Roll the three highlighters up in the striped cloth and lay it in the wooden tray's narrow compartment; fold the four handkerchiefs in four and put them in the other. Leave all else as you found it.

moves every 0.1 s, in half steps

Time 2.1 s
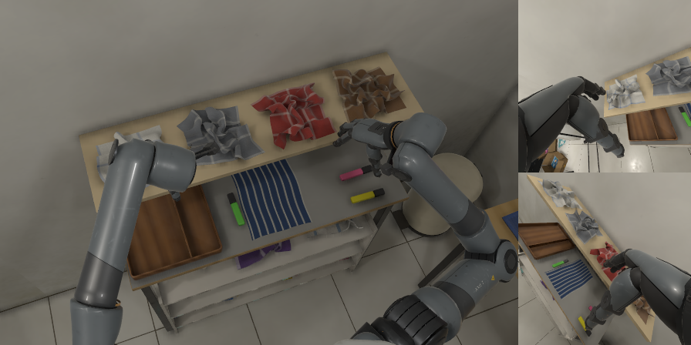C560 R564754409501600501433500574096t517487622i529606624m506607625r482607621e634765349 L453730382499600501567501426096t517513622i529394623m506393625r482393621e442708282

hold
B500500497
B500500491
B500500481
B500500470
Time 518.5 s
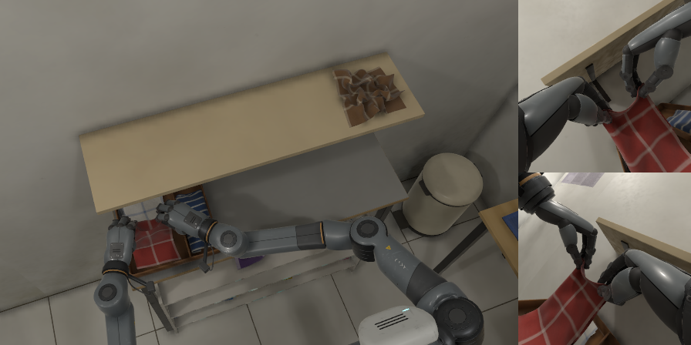C560 R443822399439571535438430535000t517541622i524556624m506558624r487552621e576797374 L422822391499571571501571429000t516460625i524446626m506448627r487453621e446806257

R497512509 L497512509
R495518515 L495518515
R492524516499500502500 L493522519
R490526517e485512484 L493526521
R491526518 L493524521
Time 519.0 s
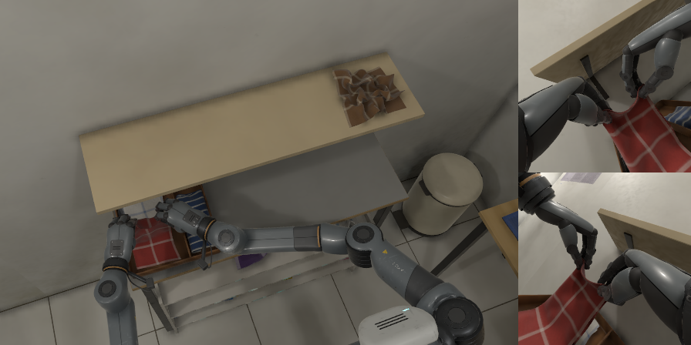C560 R441828403438571535439429535000t517541622i524556624m506558624r487552621e573800370 L420828396499571571501571429000t516460625i524446626m506448627r487453621e446810262

R491526518 L493526519
R493528519 L493526519
R493526519e479502482 L493526519
R492528516e476490485 L491526518
R492526516e472486484 L492526516
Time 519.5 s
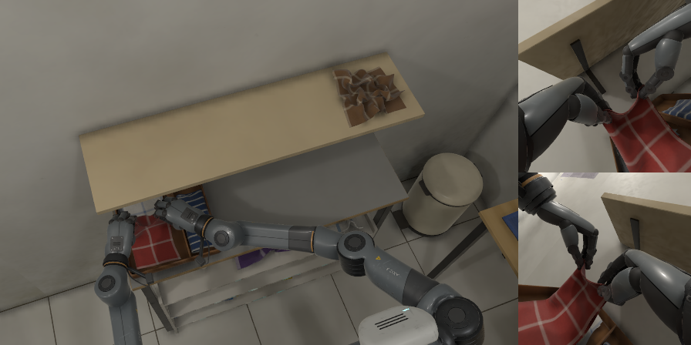C560 R439835408438570535439429535000t517541622i524556624m506558624r487552621e568801365 L418835401499571571501571429000t516460625i524446626m506448627r487453621e448815269

R493526519501500498500e469484479 L494526517497498501500
R495528515499500497500e466484475 L495528515
R496530511e465490468 L496528511498500499500
R498528506497500497500e473500469 L499532504498500499500
R501528496e487510478 L501530498497500501500
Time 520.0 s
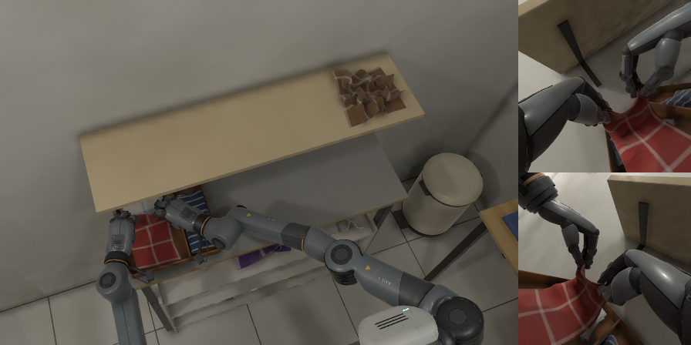C560 R437843411439572534438430535000t517541622i524556624m506558624r487552621e559798358 L417843404498572569502569428000t516460625i524446626m506448627r487453621e450818274

R505530491498502495500e495514485 L503530492496500501500
R504530489498502495500e496514486 L504528489494500500500
R503524480496500494500e509520499 L507522481494500500500
R506518472496498494500 L509516474494500500500
R510510472 L511512470494500500500
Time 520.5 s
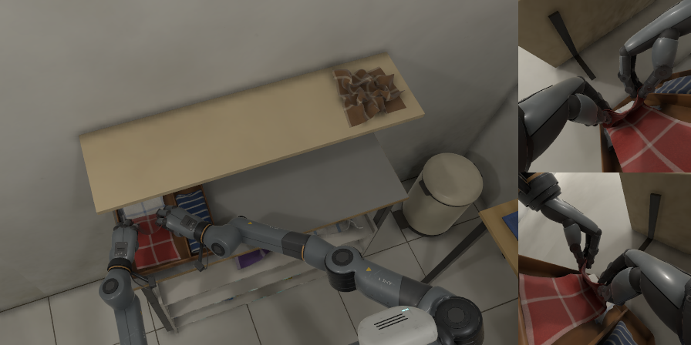C560 R438851407443576532434435538000t517541622i524556624m506558624r487552621e561804357 L418850400498576565502565424000t516460625i524446626m506448627r487453621e450819271

R510506472499500497500e532540505 L513508471496500501500
R512506472499500496500e529528508 L511510470496500501500
R511512470498500495500e525516513 L510512472494500498500
R510514472498500495500e520504516 L510514472492500499500
R510516472498500493500e515496516 L509514474494500500500
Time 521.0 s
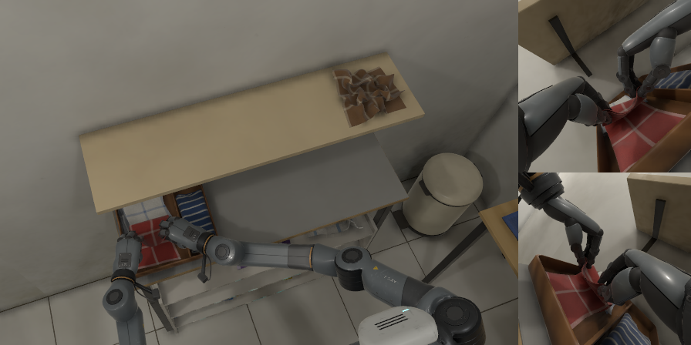C560 R441854399446579530432438539000t517541622i524556624m506558624r487552621e568811360 L421854392498579561502561421000t516460625i524446626m506448627r487453621e450816263

R508510477498500495500e510492514 L508512477496502501500
R506508483e505494510 L506510483496502499500
R503504491499500497500 L503504492496500499500
hold
hold
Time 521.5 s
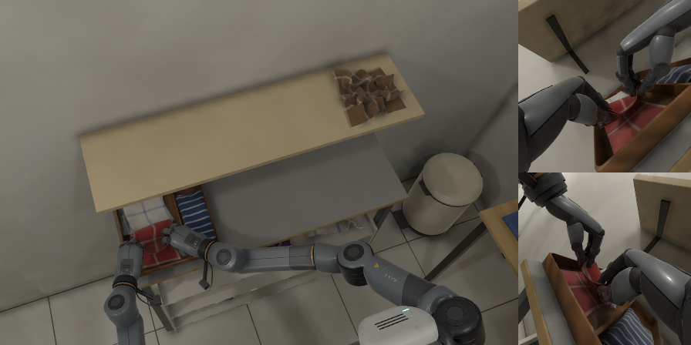C560 R443856395449581529430441540000t517541622i524556624m506558624r487552621e570809362 L422856388499581558502558419000t516460625i524446626m506448627r487453621e450815260

hold
R499502497499500497500 L501502498497500501500
R498504493498500495500e494488504 L499504496496500501500
R500506489496500492500e493482508 L499506491494500500500
R502508488497500490500e493480508 L499510491489500500500
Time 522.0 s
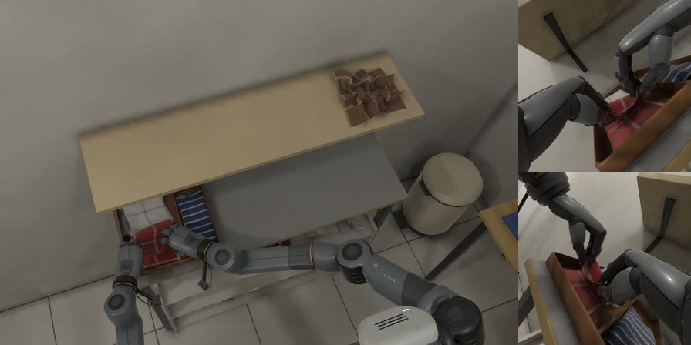C560 R443857394452583528428444541000t517541622i524556624m506558624r487552621e569807363 L422857387499583556502556417000t516460625i524446626m506448627r487453621e448813260

R500512487495500490500e492482504 L499512491489500500500
R501514490494500492500e490484503 L501512492492500499500
R501516490496500492500e491486501 L501514492492500499500
R501516492498500493500e491488497 L500512494491500501500
R500512494498500495500e493494495 L501510496
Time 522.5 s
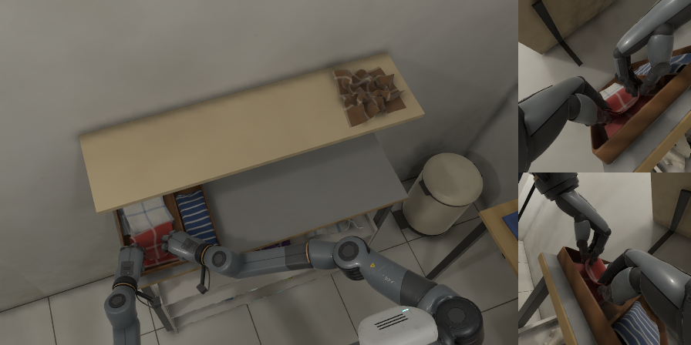C560 R443861391458588525424452543000t517541622i524556624m506557624r487552621e567803363 L422861385499588548502548413000t516460625i524446626m506448627r487453621e445807260

R501508496e497498497 L501508496498500499500
L501506498498500499500
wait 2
R500500500
hold
Rt501514495i499491497m500496499 Lt503481493i499511496m500507496r500497500
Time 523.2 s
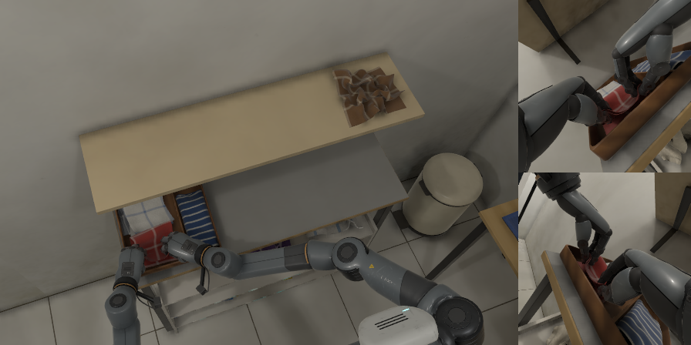C560 R443862390459588524423453544000t517541622i524556624m506557624r487552621e566803363 L423862384499588547502547412000t516460625i524446626m506448627r487453621e445807260

R497498501t501513495 L501498504t502490496i499507497m500504496
R495496502t501509497i500494498m500497499r500501500 L500498506t501502499i500496500m500496498r499490501
R495494502t500500499i500500499m500500499r500505500 L500496506t501497499i500502499m500501498r500497500
R496494501t500492501i500505500m500504500r499508500 L500494506t501503499i500497499m500496499r499494499
R496494499t500493501m500502500 L500494506t501501498i500500498m500499499r500499499
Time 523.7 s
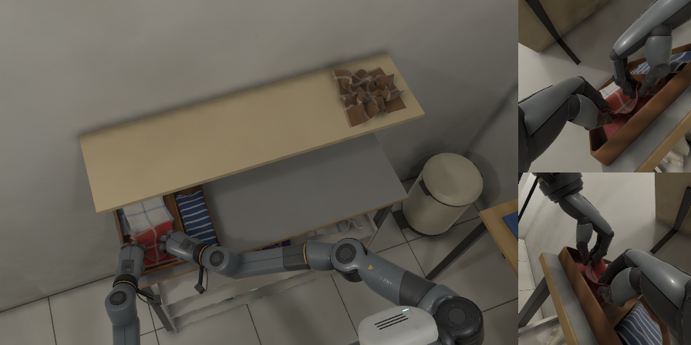C560 R442861391459588524423453544005t517537622i524558624m506559624r486558621e565803362 L422861386499588547502547412000t516461624i524445625m506445625r487445621e445806261

R498494499t500489502i501508501m500506501r499508500 L499494504t501507498i501493498m500493499r499493500
R498492499t500495501i500504501m500503501r500504500 L499494502t500502500i500497500m500498500r500498500
R498490499t500494500i501506500m500506500r499506500 L502492501t500507501i501493501m500494501r499493500
R501488498498498499500t500498500i500501500m500502500r500502500 L503490499t500505501m500495501
R503484497t500494500i500505500m500506500r499506500 L499486496t500510500i501491500m500490500r499490500
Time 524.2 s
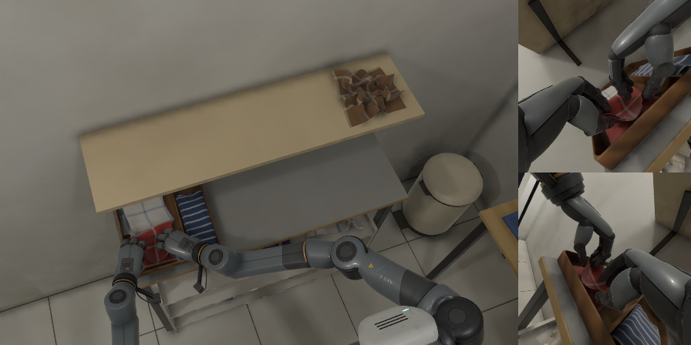C560 R442859390459589523423453543020t517529624i525565625m506565624r486565621e565801363 L422859386499588547502547412015t517469624i525438624m506438625r486437621e444805262

R508482496t500498500i500502500m500502500r500502500 L499480491498498499500t500502500i500498500m500498500r500498500
R510476491t500494500i501506500m500505500r500505500 L500474487t500505500i500495500m500495500r500495500
R512470489t500498500i500502500m500501500r500501500 L502470484500500500500t500502500i500498500m500498500r500498500
R515466486t500496500i500504500m500504500r500504500 L501464479t500507500i501494500m500494500r499493500
R520464486t500498500i500501500m500502500r500502500e517470529 L500464477t500502500i500498500m500499500r500498500
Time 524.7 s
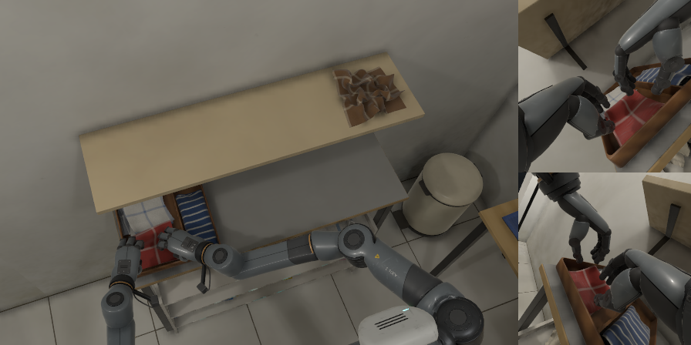C560 R445851387459588523423453544031t517523624i526570625m506570624r485571621e569796369 L422851382499588547502547412029t517476624i526431624m506430625r485430621e442798257

R526466488502502501500t500497500i500502500m500503500r500503500e523470530 L502468477t500504500i500496500m500496500r500496500
R533474491e528476529 L502472477
R536478494 L502476477503500499500
R538480494499500502500i500501500 L504478478
R538480494 L502482477t500501500
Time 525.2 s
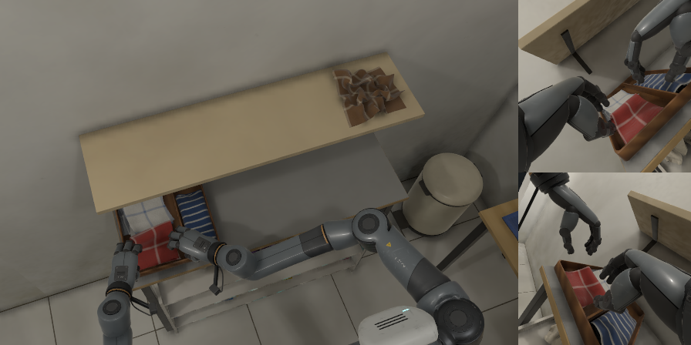C560 R454844385458588524424452544035t517521624i526572625m506572625r485573621e578790377 L423844375499588548502548412034t517478624i526428624m506428625r485427621e443792250

R540482495500502500500 L502480477502500501500
R540484495502502501500 L503482480
R540484495e534486518 L503482480i500499500
R542484496499502502500e532482518 L503482480
R542482496e533486516 L503482480502500501500
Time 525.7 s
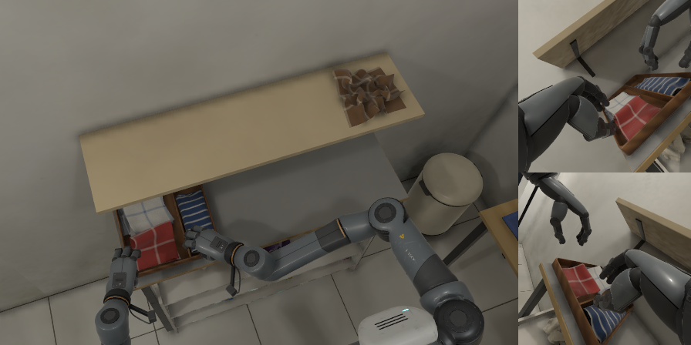C560 R466839384458587525426451545035t517521624i526572625m506572625r485573621e588787382 L424839370498587549502549413035t517479624i526427624m506427625r485427621e445789244

R540482495 L501482479
R537484496502502501500 L501484479503500499500
R531488496 L502488482
R522492497 L502492488
R511496498 L500494494
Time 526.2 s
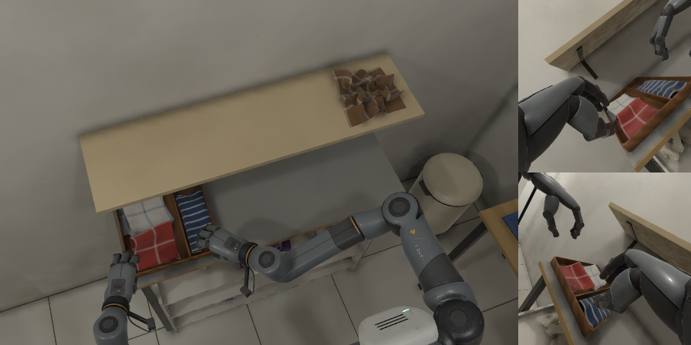C560 R474835383457587526426450545035t517521624i526572625m506572625r485573621e596785385 L424835365499587550502550413035t517479624i526427624m506427625r485427621e447787239

R504498501
hold
hold
hold
Le504518499
L502500501e506530500
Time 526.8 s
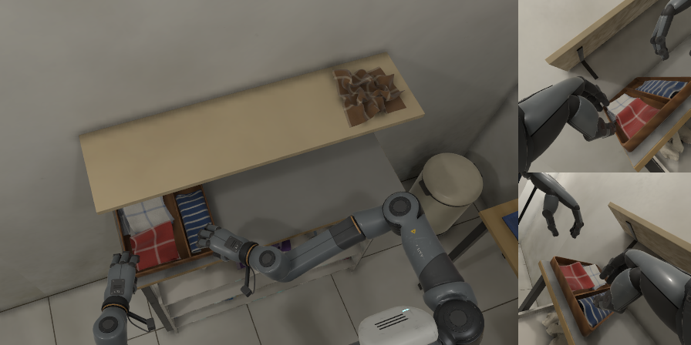C560 R474835383457587526426450545035t517521624i526572625m506572625r485573621e596785385 L424835365499587550502550413035t517479624i526427624m506427625r485427621e447788238

Le506530500
Le509534499
L502500501e513544500
L502500501500502500500e514546503
L502500501e516548503
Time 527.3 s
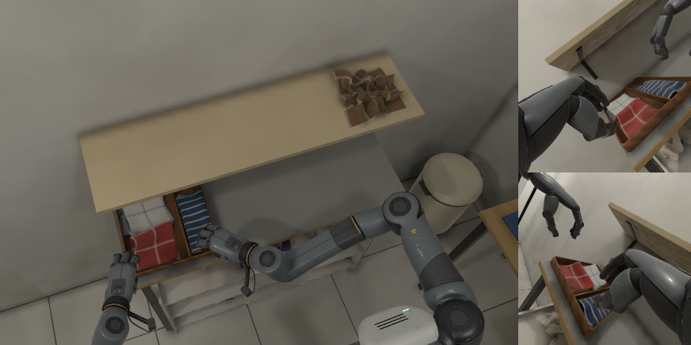C560 R474835383457587526426450545035t517521624i526572625m506572625r485573621e596785385 L424835365498587550502550413035t517479624i526427624m506427625r485427621e450799238

Le521558507
L502500501e526564511
L502500501e530568517
L504498501501502498500e534570523
L502500501e527552520
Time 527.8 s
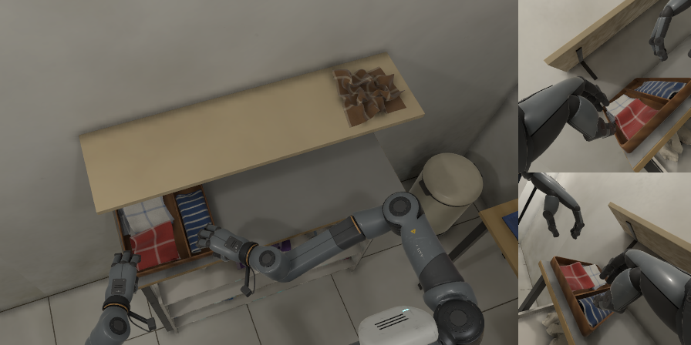C560 R474835383457587526426450545035t517521624i526572625m506572625r485573621e596785385 L424835365499586550502550414035t517479624i526427624m506427625r485427621e458816242

L500500500500500500500e512520508
Le502502501
R501500498
hold
R504500501t500499500i500501500m500501500r500501500
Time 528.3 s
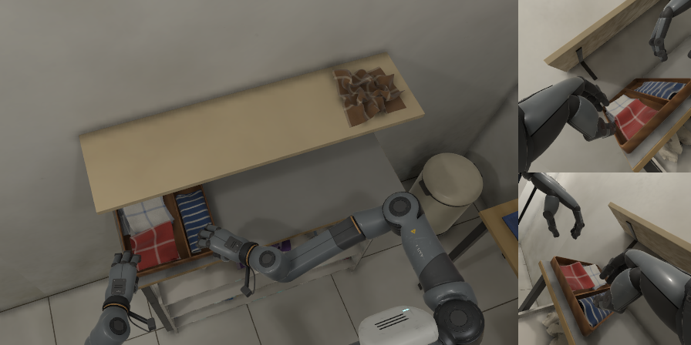C560 R474835383457587526426450545035t517521624i526572625m506572625r485573621e596785385 L424835365499586550502550414035t517479624i526427624m506427625r485427621e459819243

R518498504501502503500
R537494509502504505500t500498500i500502500m500502500r500502500e538502507
R560490515506506508500i500501500e556498509
R576486519507506509500t500498500i500502500m500502500e574502507
R582484521506508508500i500501500m500501500r500501500e582502504
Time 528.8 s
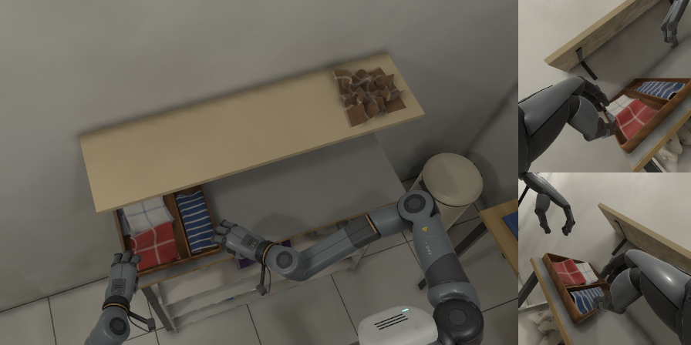C560 R486833386454583531431444546039t517519624i526574625m506575625r485575621e608785387 L424835365499586550502550414035t517479624i526427624m506427625r485427621e459819243

R582482521506508508500t500498500i500502500m500501500r500501500e583494500
R581482523506508508500i500501500m500501500r500501500e582490495
R580480524504508508500t500498500i500501500m500502500r500502500e580488490
R579478524504508506500i500501500e579486486
R578476526505508504500t500498500i500502500r500502500e581476482
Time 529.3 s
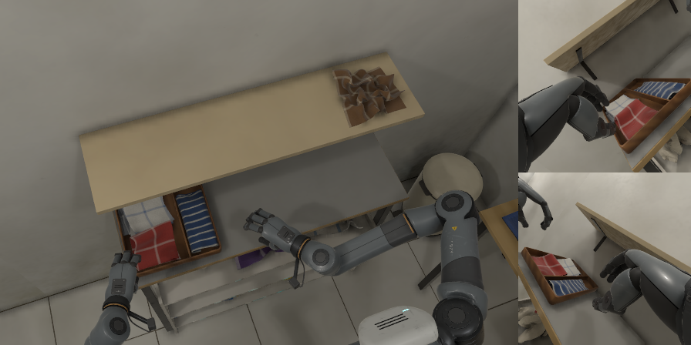C560 R508828392451578539439437548043t517517624i526576625m506577625r485577621e631783385 L424835365499586550502550414035t517479624i526427624m506427625r485427621e459819243

R578474526503508503500t500499500m500501500
R576474525501508503500t500498500i500502500m500501500r500502500
R575472527500508500500m500501500
R575470529500508500500t500498500m500502500r500502500e571460462
R575468529500508500500i500501500e569452456
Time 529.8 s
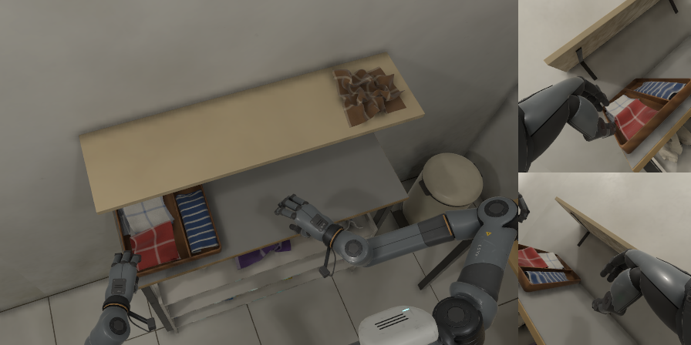C560 R530820399452576543444435552047t516515624i526578625m506578625r485579621e652774376 L424835365499586550502550414035t517479624i526427624m506427625r485427621e459819243

R573466528500510500500t500498500i500502500m500502500
R572464530500510500500r500501500
R570462529500508500500i500502500m500501500r500502500
R570462529500508500500m500501500
R568460529500508500500t500498500i500502500m500502500r500502500
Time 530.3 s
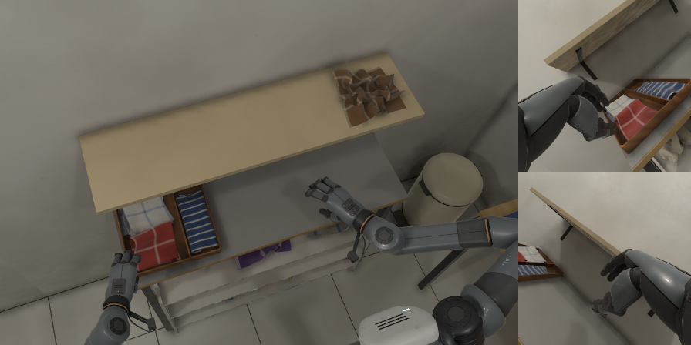C560 R550810407456576547448435556051t516513624i527581625m506580625r484581621e668763360 L424835365499586550502550414035t517479624i526427624m506427625r485427621e459819243

R568458530498508499500i500501500
R570456531498508499500t500498500i500502500m500502500r500502500
R568456530500506500500i500501500r500501500
R567456532501504498500t500498500i500502500m500502500r500502500
R564452534497504497500
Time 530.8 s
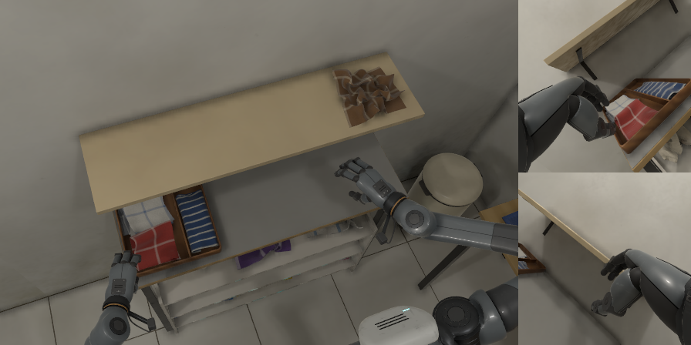C560 R569798416459577549451436559055t516511624i527583625m506583625r484583621e677753341 L424835365499586550502550414035t517479624i526427624m506427625r485427621e459819243

R560450534495504496500t500498500i500502500m500502500r500502500
R557446535494502494500
R555444537490502492500t501498500i500502500m500502500r500502500
R547448534488502492500e494470470
R542458532490502492500e485458478
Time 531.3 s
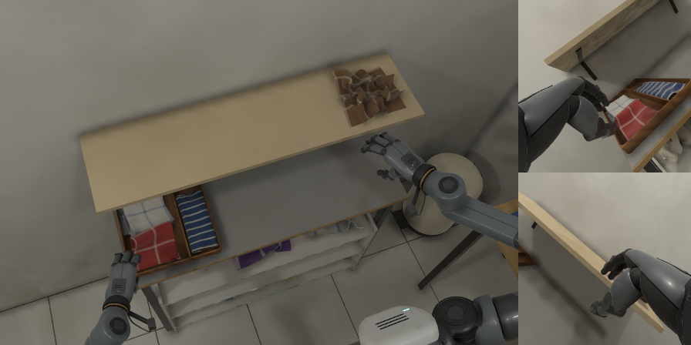C560 R584784425465583544449444565060t517509624i527585625m506585625r484585621e678745328 L424835365499586550502550414035t517479624i526427624m506427625r485427621e459819243

R540462531490504492500t500498500i500502500m500502500r500501500e472440477 L500500500
R538464530490504492500m500501500r500501500
R534466529490502492500i500501500
R533468533490502492500t500498500i500501500m500501500r500502500
R538476543488502492500e418430509
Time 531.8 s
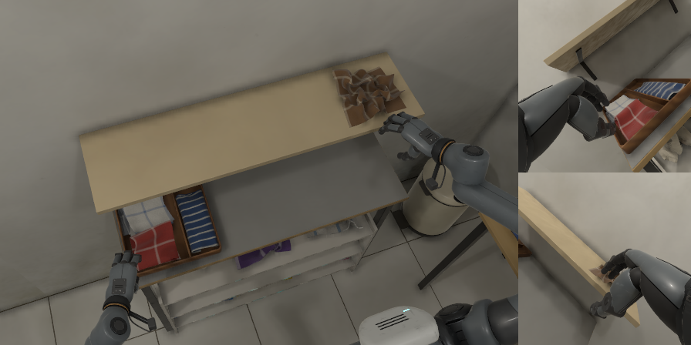C560 R595775433473589536446455571064t517507624i527587625m506587625r484587621e661722323 L424835365499586550502550414035t517479624i526427624m506427625r485427621e459819243

R549486558486500491500t500498500i500502500m500502500r500502500e447468534
R557498567486500491500e466492554
R557504573486502491500t500498500i500502500m500502500r500502500e475506563
R547506576488502492500e483520571
R537510575492500493500m500502500e488530574
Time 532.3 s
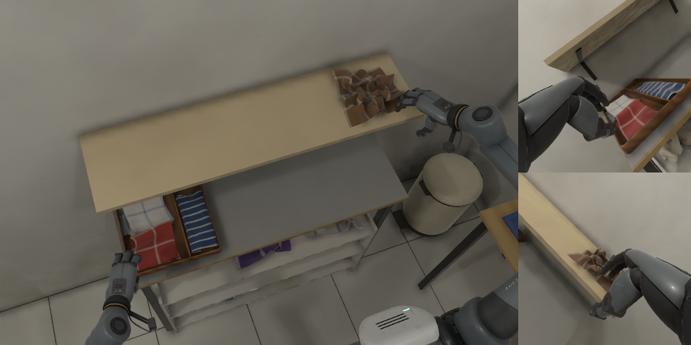C560 R607774451481595524442470576068t517504624i527589625m506589625r484589621e651719338 L424835365499586550502550414035t517479624i526427624m506427625r485427621e459819243

R528512565494500494500i500501500m500501500e491532562
R520512550e494528547
R512506526e498516523
R504500508500502500500e502506507
Re502500501
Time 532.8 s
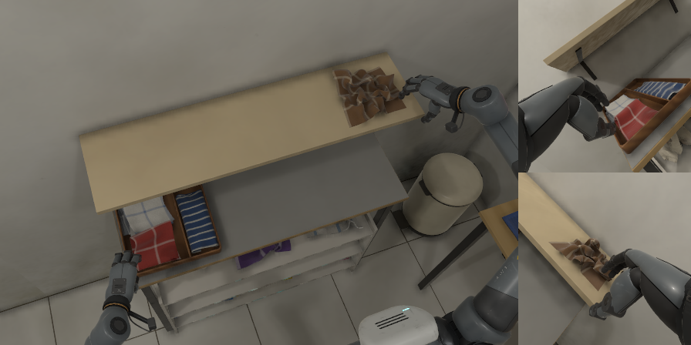C560 R611776461484597520442474577070t517504624i527590625m506590625r484590621e649725348 L424835365499587550502550414035t517479624i526427624m506427625r485427621e459819243

hold
hold
hold
hold
R503500499
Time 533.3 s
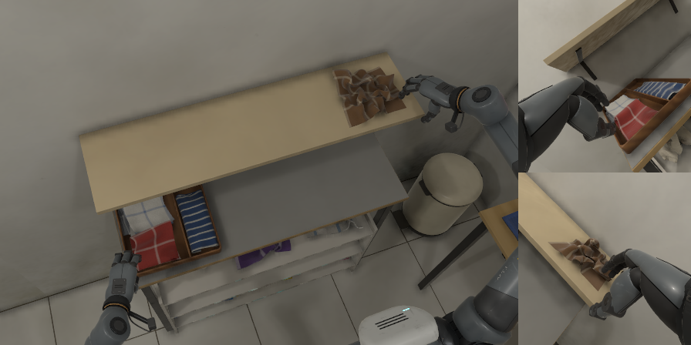C560 R611776461484597520442474577070t517504624i527590625m506590625r484590621e649725348 L424835365499587550502550414035t517479624i526427624m506427625r485427621e459819243

hold
R500500500
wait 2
L502500501
L509498510502502501500
L524492523506504502500e495502509
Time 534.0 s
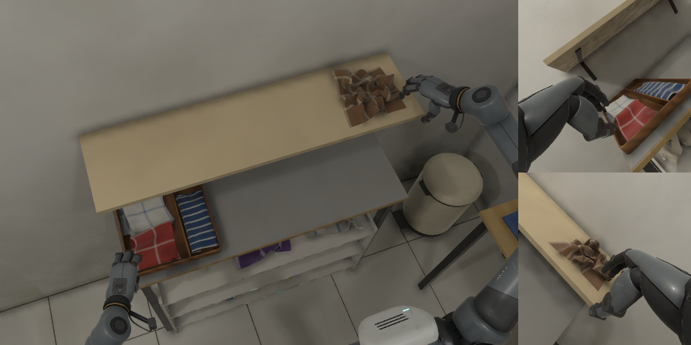C560 R611776461484597520442474577070t517504624i527590625m506590625r484590621e649725348 L425835366499586551502551414035t517479624i526427624m506427625r485427621e459819244

L541484540509506503500e491500514
L559480555514510503500e489500519
L578474566520512503500e488500528
L595470572523514502500e485498531
L609466571523514500500e483498536
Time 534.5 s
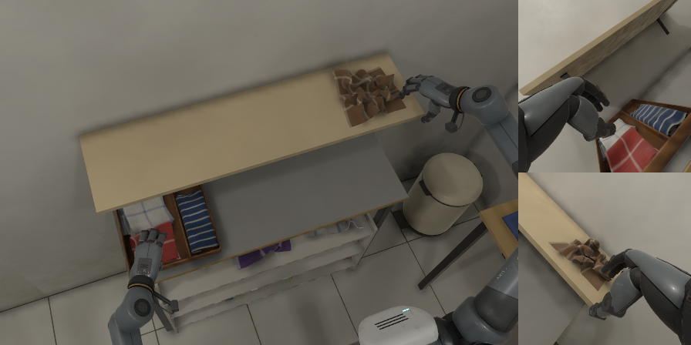C560 R611776461484597520442474577070t517504624i527590625m506590625r484590621e649725348 L443829382503578563492563423035t517479624i526427624m506427625r485427621e455819250

L621466566523512500500e484498539
L630466559524512498500e483496541
L633470550521510495500e483494543
L631478536517508493500
L626484522513504492500e485490543
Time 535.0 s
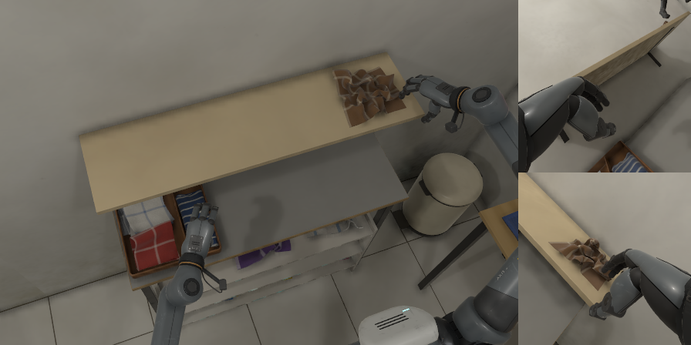C560 R611776461484597520442474577070t517504624i527590625m506590625r484590621e649725348 L479820397512563577487577438035t517479624i526427624m506427625r485427621e450816262

L616496507507500492500e486488540
L603510496500498494500e487486538
L588518487498496495500e485482535
L571528479493492495500e484480533
L557536471487492500500e486478529
